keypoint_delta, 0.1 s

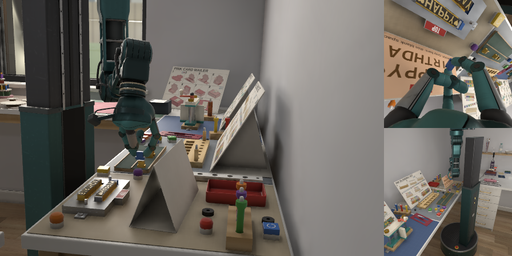R -122 252 905, 7 93 36, 13 -37 92, 26, tips 0 30 106, 15 8 153, -15 9 153. Base. Camera 372, 1 20 98, 100 -4 0

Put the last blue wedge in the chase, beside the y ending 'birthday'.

R500500500502495514498506486t500500500i489493494m511493494 B496500500
